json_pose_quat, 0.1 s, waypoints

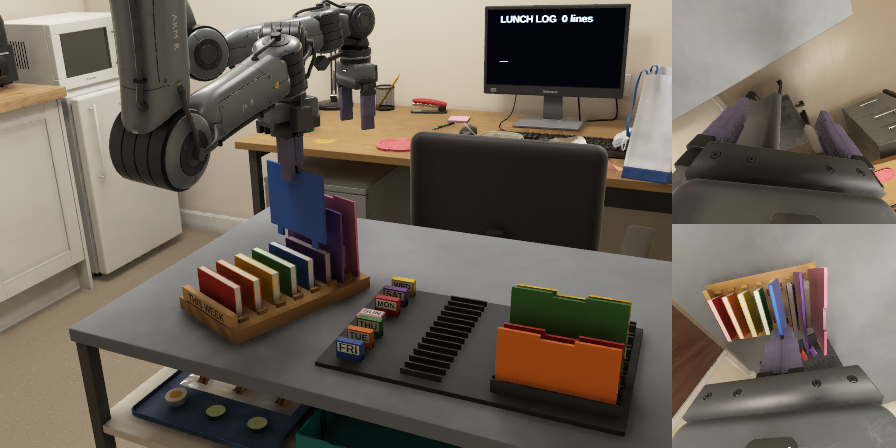R 279 36 1055, 0 -1 -100, 96 27 0, 4. L 555 350 1048, 0 0 -100, 0 100 0, 94. Base. Camera -128 -1056 1410, 38 85 -36, 91 -42 -4
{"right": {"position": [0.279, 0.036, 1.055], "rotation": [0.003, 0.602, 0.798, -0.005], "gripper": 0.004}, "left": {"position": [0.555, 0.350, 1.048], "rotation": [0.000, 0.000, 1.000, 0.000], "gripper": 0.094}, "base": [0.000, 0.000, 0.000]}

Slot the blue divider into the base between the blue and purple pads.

{"right": {"position": [0.279, 0.038, 1.049], "rotation": [0.001, 0.604, 0.797, -0.001], "gripper": 0.000}}
